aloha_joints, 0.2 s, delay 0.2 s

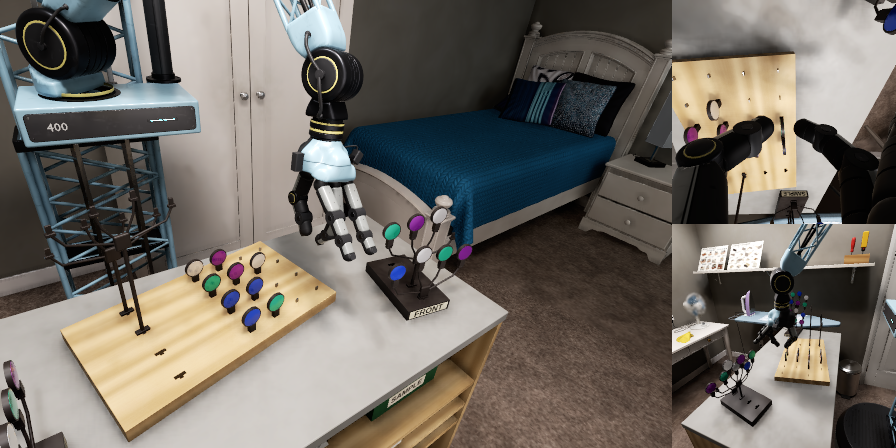R joints -49 37 -18 110 3 33 23, 599 319 185, 10 -12 -99, 98 17 8, 21, tips 0 -23 176, 30 118 163, 0 21 178, -30 124 157. Torso joints 654. Base. Camera 1136 -12 573, -70 50 -51, 53 84 9
[-0.855, 0.643, -0.318, 1.925, 0.052, 0.580, 0.394, 0.14, 0.000, -0.023, 0.176, 0.030, 0.118, 0.163, 0.000, 0.021, 0.178, -0.030, 0.124, 0.157, 0.654, 0.000, 0.000, 0.000]

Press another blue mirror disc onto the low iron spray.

[-0.746, 0.633, -0.282, 2.106, 0.017, 0.383, 0.252, 0.14, 0.000, -0.023, 0.175, 0.030, 0.125, 0.157, 0.000, 0.021, 0.177, -0.030, 0.124, 0.158, 0.654, 0.000, 0.000, 0.000]
